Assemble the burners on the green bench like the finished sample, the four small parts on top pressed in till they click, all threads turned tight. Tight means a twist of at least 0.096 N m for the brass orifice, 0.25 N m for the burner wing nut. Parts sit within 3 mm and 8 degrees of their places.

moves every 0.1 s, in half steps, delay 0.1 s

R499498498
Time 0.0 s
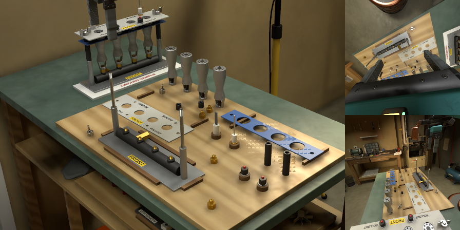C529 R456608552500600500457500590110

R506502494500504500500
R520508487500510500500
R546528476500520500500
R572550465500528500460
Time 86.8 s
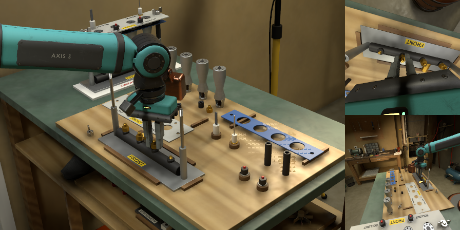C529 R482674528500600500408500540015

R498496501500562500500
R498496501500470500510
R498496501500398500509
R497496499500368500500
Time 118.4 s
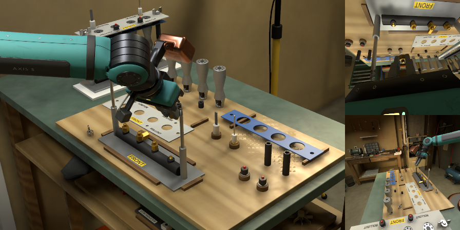C529 R493652522533581549416500555015

R487588468498496501500
R493570488
R497552495
R497528499500500500500
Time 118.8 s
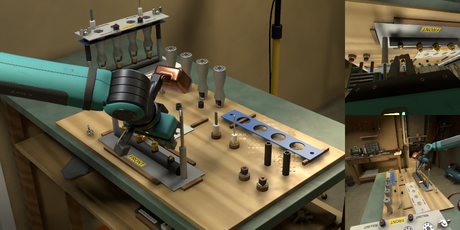C529 R491666516531581550415500553015

R498514501
hold
hold
hold
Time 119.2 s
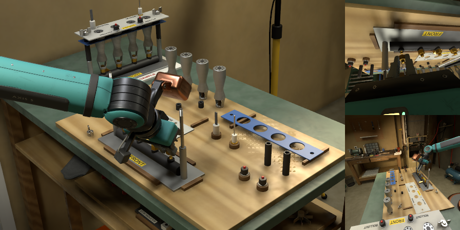C529 R491669516531581550415500553015

hold
R497500499
R499504498
R499506498
R498510501
R498510501
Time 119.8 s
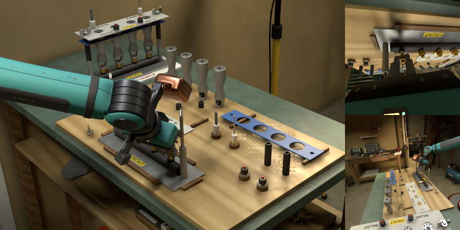C529 R491671516531581550415500553015

R498510501
R497506499
hold
hold
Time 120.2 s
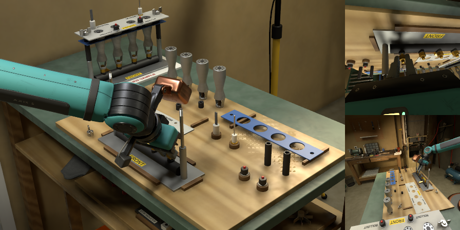C529 R491672516531580550415500553015

R497496499
R497490499
R498488501
hold
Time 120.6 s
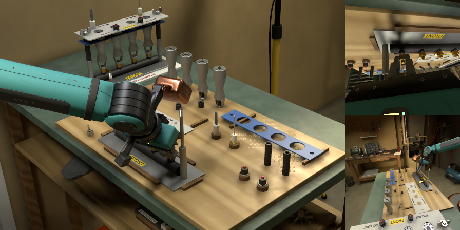C529 R491671516531581550415500553015

hold
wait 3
R497500499
R497502499
R497504499
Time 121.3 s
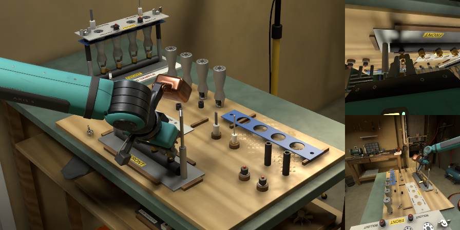C529 R491671516531581550415500553015

R498506501
R498506501
R498504501
hold
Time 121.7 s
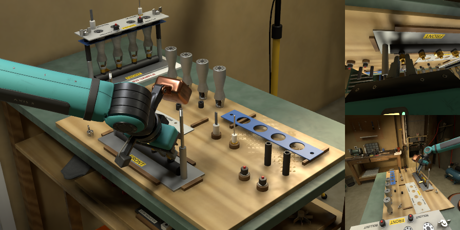C529 R491672516531581550415500553015

hold
R498498501500500500500
hold
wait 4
R497496499500500500510
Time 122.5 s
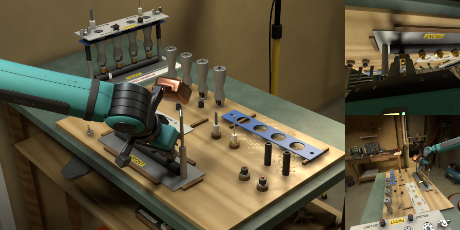C529 R491672516531581550415500553015

R497496499500500500509
hold
hold
R497488499
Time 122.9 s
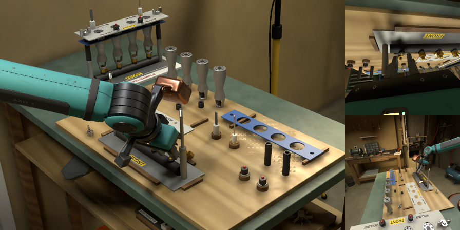C529 R491672516531581550415500553024

R497466499498498501500
R497434502495486503500
R495404503490468504500
R493396504483442506500
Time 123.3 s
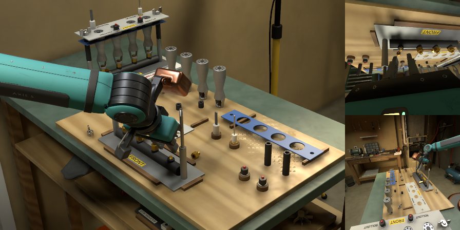C529 R491665516528582550413500549024

R490410504476420507500
R490438504471404506500
R491462501469398503500
R493480500467396497500
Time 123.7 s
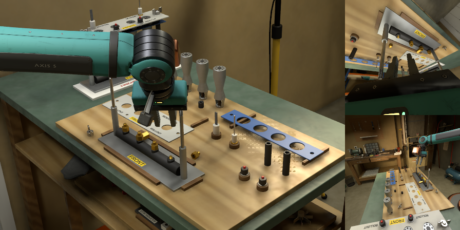C529 R490651517506588546401501511024

R494490499467394492500
R498500497469394488500
R501508497472396484500
R503516498476396480500
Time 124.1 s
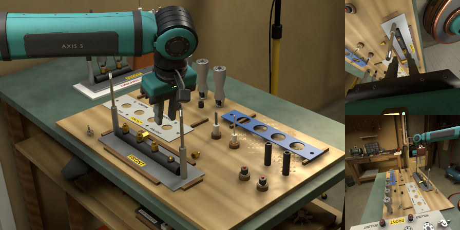C529 R489649516486597522419501442024

R506524501480396475500
R508532502483404473500
R507542503489416474500
R506560501493440481500
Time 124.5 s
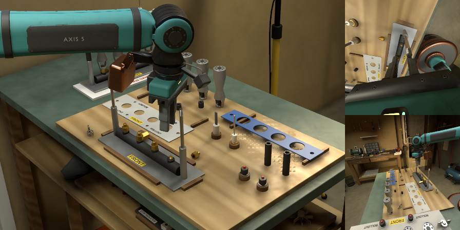C529 R491654516494600503468501405024

R501582502496466490500
R500590500
R498578501
R497550499
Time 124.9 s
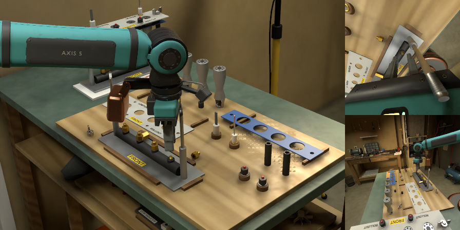C529 R492669517500600500489500401024

R497522499
hold
hold
hold
R498498501500546500486
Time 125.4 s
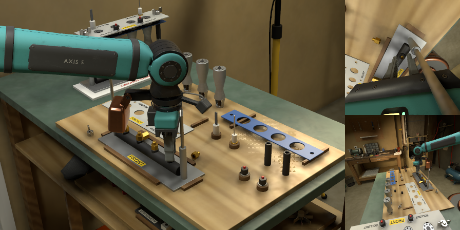C529 R491674516500600500488500401024

R498498501500592500500
R498498501500628500500
R498496501500636500500
R498496501500636500500
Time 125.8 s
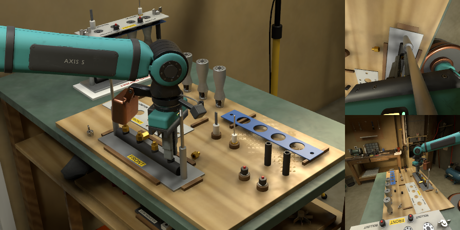C529 R491674517500600500447500415010

R497498499500620500500
R497498499502542499500
R497498499502454499514
R497496499501388497500
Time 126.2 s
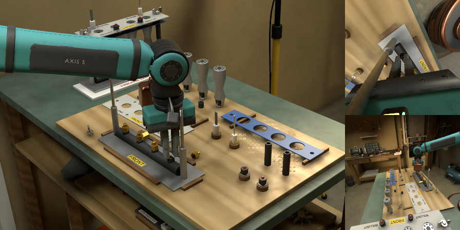C529 R492674517499600500405499468010

R498498501499368498500
R498498501499364498500
R498498501498380501500
R497498499500456500500
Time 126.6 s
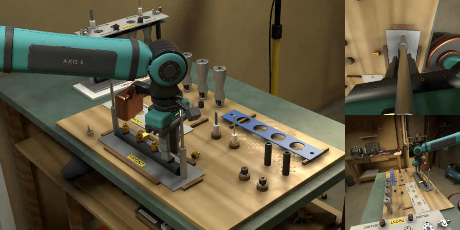C529 R491674517501600500451500413024

R497498499500546500486
R497498499500612500500
R498496501500634500500
R500496500500636500500
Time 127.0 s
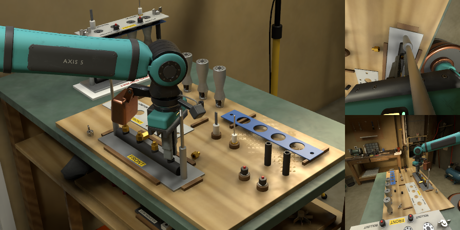C529 R491674517500600500447500415010

R498496501500620500500
R497498499500542500500
R497498499500454500514
R497498499502388499500
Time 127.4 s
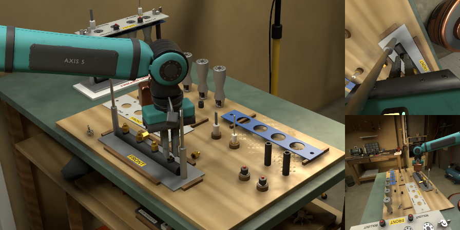C529 R492673517500600500406500467010

R497498499502368499500
R498498501500364500500
R500498500500380500500
R500498500500456500500
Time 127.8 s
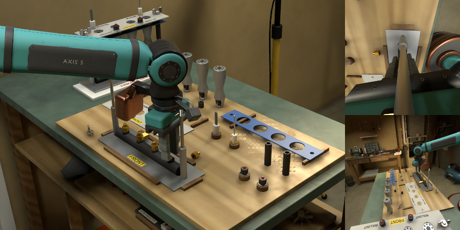C529 R491674517500600500442501419024

R497498499500546500486
R497498499498612501500
R498496501498634501500
R498498501500636500500
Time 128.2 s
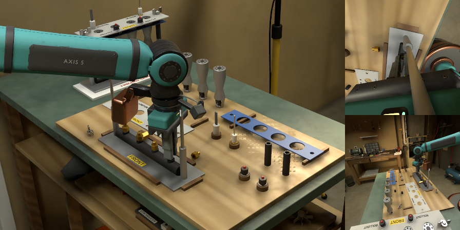C529 R491674517500600500447500415010

R497498499500620500500
R497498499502542499500
R497496499500454500514
R498498501499388498500
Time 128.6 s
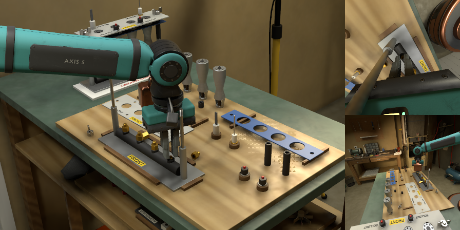C529 R491674517499600500405499468010

R498498501499368498500
R498498501500364500500
R497496499500380500500
R497496499500456500500
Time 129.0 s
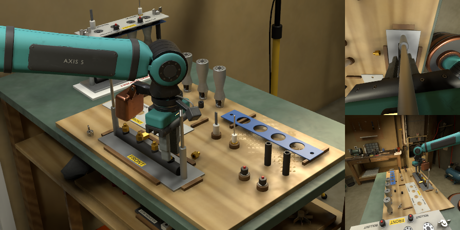C529 R491674517500600500442500419024

R497498499500546500486
R498498501500612500500
R500498500500634500500
R499498498500636500500
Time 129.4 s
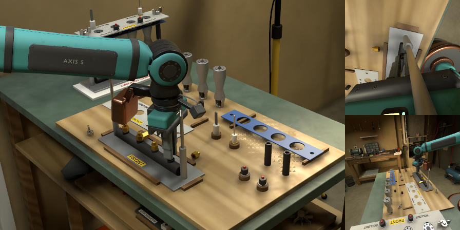C529 R491674517500600500447500415010

R497498499500620500500
R497498499500542500500
R498498501502454499514
R497498499502388499500
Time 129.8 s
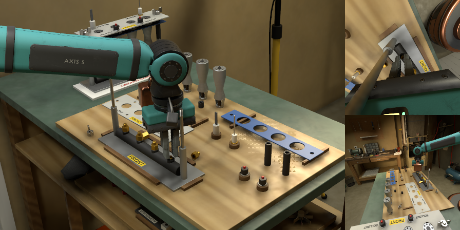C529 R491674517500600500405500468010

R497496499500368500500
R497496499500364500500
R498498501500380500500
R498498501500456500500
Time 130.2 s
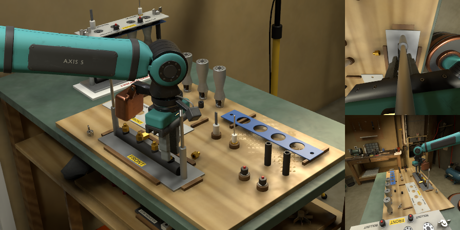C529 R491673517500600500442500419024

R498498501500546500486
R498498501500612500500
R497498499500634500500
R497498499500636500500
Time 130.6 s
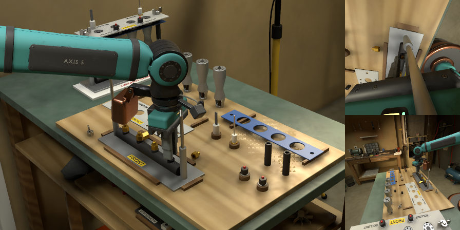C529 R491674517500600500456500410014

R497496499500620500500
R500496500500542500500
R500498500500454500514
R497498499500388500500
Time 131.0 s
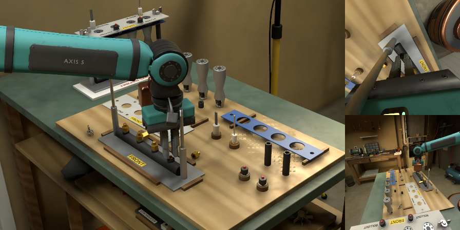C529 R491673517500600500405500468010

R497498499500368500500
R497498499500364500500
R498498501500380500500
R498498501500456500500
